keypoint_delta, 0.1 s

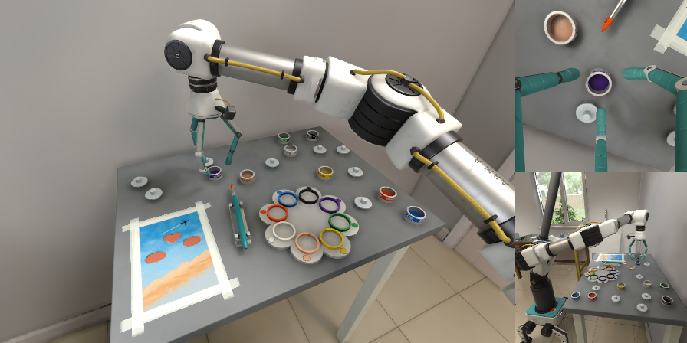R -115 394 532, 0 100 -1, -95 0 -31, 65, tips 0 -39 199, 34 20 199, -34 19 199. Base. Camera 441, 1 62 79, 100 -1 0

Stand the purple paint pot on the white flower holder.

R499509504503500503495499500t500500500i500500500m500500500 B500500500
